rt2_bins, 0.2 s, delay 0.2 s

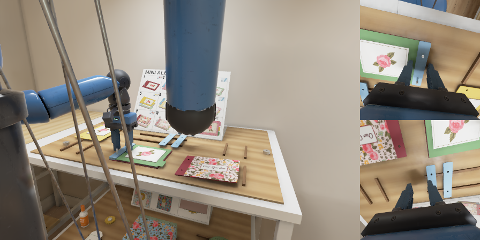R 456 -106 69, 0 0 -100, 1 100 0, 38. L 335 88 26, 0 0 -100, 1 100 0, 38. Base. Camera -222 -291 316, 92 29 -28, 30 -95 1

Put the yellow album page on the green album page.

0 128 128 128 128 128 128 152 134 139 145 128 128 128 44 128 128 128
